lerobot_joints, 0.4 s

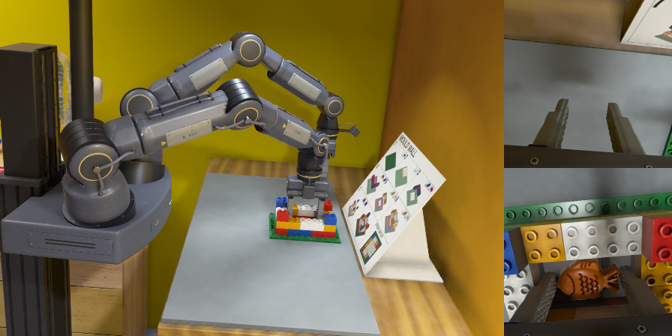R joints -31 84 11 46 -31 65 -44, 537 163 42, 0 0 -100, 100 7 0, 69. L joints 9 53 -20 61 -3 60 -14, 589 396 100, 0 0 -100, 7 -100 0, 41. Torso joints 548. Base. Camera 475 -1299 666, -6 95 -32, 99 9 7
{"right_j1.pos": -30.6, "right_j2.pos": 83.6, "right_j3.pos": 10.8, "right_j4.pos": 46.2, "right_j5.pos": -30.8, "right_j6.pos": 65.2, "right_j7.pos": -44.5, "right_grip.pos": 63, "left_j1.pos": 8.6, "left_j2.pos": 53.2, "left_j3.pos": -19.9, "left_j4.pos": 61.0, "left_j5.pos": -3.4, "left_j6.pos": 60.2, "left_j7.pos": -14.1, "left_grip.pos": 37, "t1.pos": 548.0, "forward.pos": 0.0, "left.pos": 0.0, "turn_left.pos": 0.0}

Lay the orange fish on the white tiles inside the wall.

{"right_j1.pos": -31.0, "right_j2.pos": 81.5, "right_j3.pos": 11.0, "right_j4.pos": 47.0, "right_j5.pos": -30.4, "right_j6.pos": 66.6, "right_j7.pos": -44.4, "right_grip.pos": 63, "left_j1.pos": 8.6, "left_j2.pos": 53.2, "left_j3.pos": -19.9, "left_j4.pos": 61.0, "left_j5.pos": -3.4, "left_j6.pos": 60.2, "left_j7.pos": -14.1, "left_grip.pos": 37, "t1.pos": 548.0, "forward.pos": 0.0, "left.pos": 0.0, "turn_left.pos": 0.0}
